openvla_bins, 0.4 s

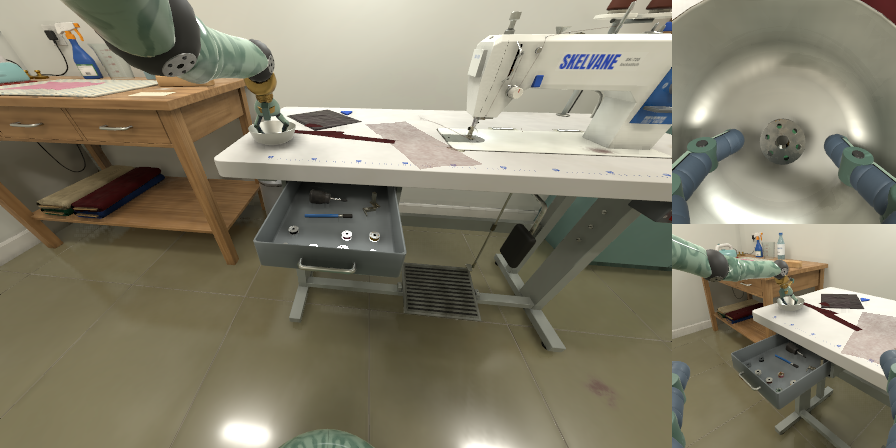R 319 -66 5, -67 -40 62, 73 -45 51, 83, tips 0 -50 96, 0 49 97. L -163 -236 586, -5 46 89, 99 -8 10, 36, tips 0 24 96, 0 -23 97. Camera 308, 0 -78 -62

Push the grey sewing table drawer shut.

128 128 128 128 128 128 255 128 128 128 128 128 128 128 103 96 128 128 128 123 128 129 128 128 127 128
